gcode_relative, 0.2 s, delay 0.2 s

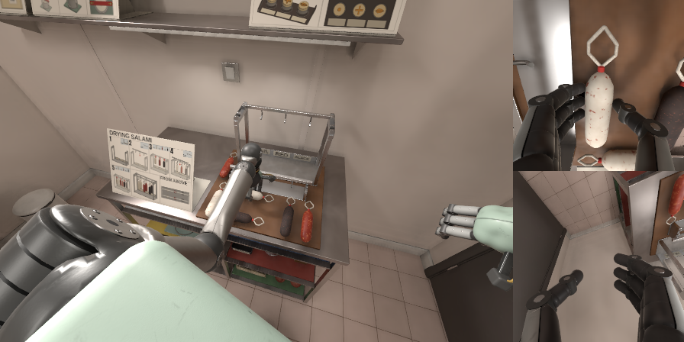R 526 -234 1197, 49 -1 -87, 1 100 -1, 45, tips 0 -32 145, 23 31 146, 0 31 147, -23 31 146. L 559 345 890, -2 -1 -100, -96 -27 3, 40, tips 0 30 145, 23 -28 147, 0 -28 147, -23 -27 147. Base. Camera 123 43 1588, 58 37 -72, 54 -84 0

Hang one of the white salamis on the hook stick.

T1 G91 G1 X0.0 Y0.0 Z0.0 A0.0 B0.0 C0.0 S45.8
T2 G91 G1 X0.0 Y0.0 Z0.0 A0.0 B0.0 C0.0 S20.4
T2 M100 (thumb) 0.0 -8.6 -2.2
T2 M100 (index) 0.0 4.4 -0.1
T2 M100 (middle) 0.0 5.1 -1.6
T2 M100 (ring) 0.0 6.1 -1.6
